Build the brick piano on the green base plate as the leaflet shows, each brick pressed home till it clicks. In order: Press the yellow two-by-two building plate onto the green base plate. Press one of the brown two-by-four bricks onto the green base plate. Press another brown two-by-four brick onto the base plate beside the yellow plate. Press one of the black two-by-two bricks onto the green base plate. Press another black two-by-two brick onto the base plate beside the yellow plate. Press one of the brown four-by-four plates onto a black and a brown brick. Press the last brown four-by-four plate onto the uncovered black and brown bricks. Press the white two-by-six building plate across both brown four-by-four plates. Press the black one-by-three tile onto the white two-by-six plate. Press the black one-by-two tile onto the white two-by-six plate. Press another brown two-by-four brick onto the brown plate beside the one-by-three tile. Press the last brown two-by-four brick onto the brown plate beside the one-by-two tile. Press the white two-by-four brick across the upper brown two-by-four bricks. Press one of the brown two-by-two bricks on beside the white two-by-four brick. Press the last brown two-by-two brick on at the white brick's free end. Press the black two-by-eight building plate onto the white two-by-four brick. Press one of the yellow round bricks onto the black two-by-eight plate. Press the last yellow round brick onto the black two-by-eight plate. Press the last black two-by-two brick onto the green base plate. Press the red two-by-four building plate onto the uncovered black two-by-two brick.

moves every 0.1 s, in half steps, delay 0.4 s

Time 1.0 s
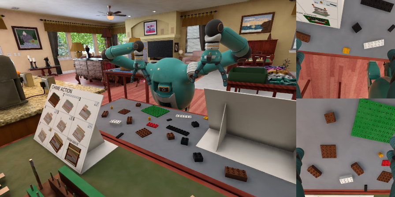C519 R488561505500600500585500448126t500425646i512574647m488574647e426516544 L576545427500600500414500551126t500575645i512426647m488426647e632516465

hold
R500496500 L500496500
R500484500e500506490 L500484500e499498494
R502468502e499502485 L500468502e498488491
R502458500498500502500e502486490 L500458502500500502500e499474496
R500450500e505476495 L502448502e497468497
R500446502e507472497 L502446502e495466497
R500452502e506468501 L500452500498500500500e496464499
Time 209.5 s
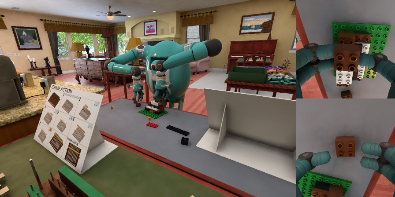C519 R481604518500600500537500593041t500470630i512529630m488528630e423538565 L523590482500600500431500428026t500523629i512479630m488479630e590507461

R500518500
hold
R500502500
Rt500505500i500496500m500496500
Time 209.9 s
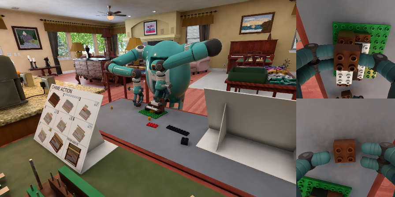C519 R481609518500600500537500593041t500470630i512529630m488528630e424541565 L523590482500600500431500428026t500523629i512479630m488479630e590507461

Rt500506500i500495500m500495500
Ri500495500m500495500
Rt500503500i500495500m500495500
Ri500495500m500495500
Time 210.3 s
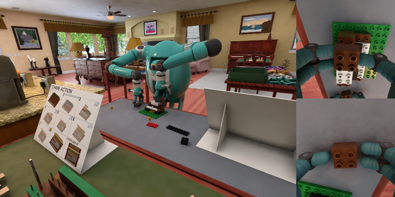C519 R481611518500600500537500593041t500470630i512529630m488528630e424541565 L523590482500600500431500428026t500523629i512479630m488479630e590507461

Rt500497499i500495500m500495500
Rt500500498i500499499m500499499
Rt500505497i500497498m500497498
Rt500510496i500495497m500495497
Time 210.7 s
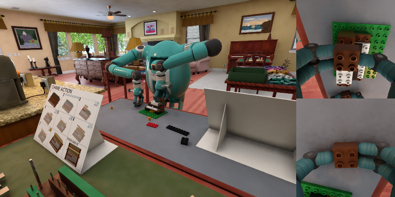C519 R481611518500600500537500593030t500476630i512523630m488523631e424541565 L523590482500600500431500428026t500523629i512479630m488479630e590507461

Rt500510496m500494497 Lt500491497m500509496
Rt500510496i500492497m500492497
Rt500509497
hold
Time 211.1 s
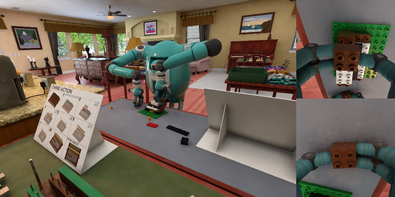C519 R481611518500600500537500593028t500476628i512521630m488521630e424541565 L523590482500600500431500428026t500523629i512479630m488479630e590507461

hold
hold
R500498500 L498502500502502502500
hold
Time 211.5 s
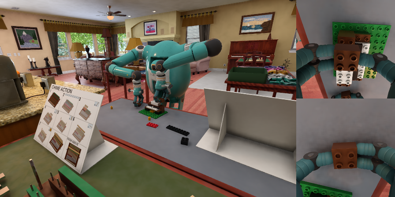C519 R481611518500600500537500593026t500477629i512520630m488520630e424541565 L523590482500600500431500428026t500523629i512480630m488479630e590507461

R500496500 L500500498
R500494500
R500494500 L500500500
R500494500
R500492500
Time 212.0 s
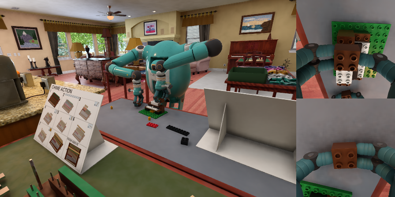C519 R481611518500600500537500593026t500477629i512520630m488520630e424541565 L523590482499600501430500428026t500523629i512480630m488479630e590508461

R500490500
R500490500
hold
hold
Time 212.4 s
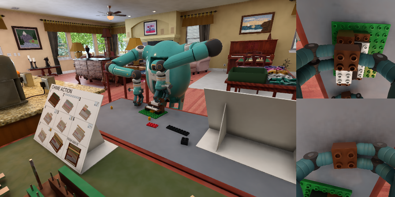C519 R481609518500600499537500593026t500477629i512520630m488520630e424540565 L523590481499600501430500428026t500523629i512480630m488479630e590508461

hold
L500502500498498502500
L502506500
L504510501498498502500
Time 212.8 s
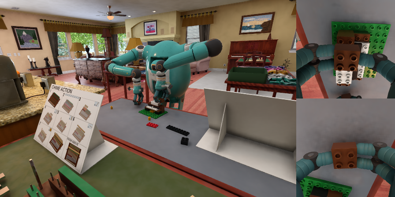C519 R481608518500600500537500593026t500477629i512520630m488520630e423540565 L523590481499600501430500428026t500523629i512480630m488479630e590508461

L502512500e500500500
L500512500e498500500
L498510500
L500512500
L500510500
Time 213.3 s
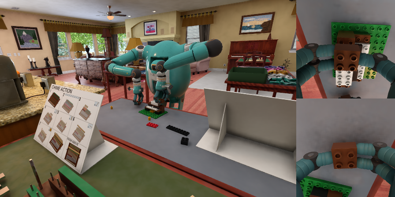C519 R481608518500600500537500593026t500477629i512520630m488520630e423540565 L523592482498600499432498427026t500523629i512480630m488479630e591508461

L500510500
L500510502
L500510502
L498510502
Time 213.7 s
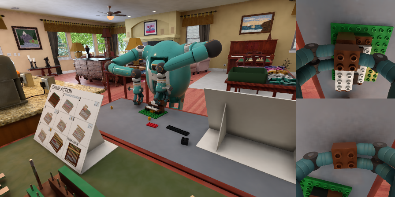C519 R481608518500600500537500593026t500477629i512520630m488520630e423540565 L523594482498600499431498427026t500523629i512480630m488479630e590509461

L498508500
L500506500
hold
L500502500500498500500
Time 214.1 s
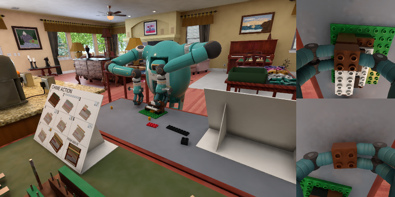C519 R481608518500600500537500593026t500477629i512520630m488520630e423540565 L523596482498600499431498427026t500523629i512480630m488479630e589511461

hold
hold
L500506500t500485493i500512495m500513494
L500512500t500484492i500513494m500515493
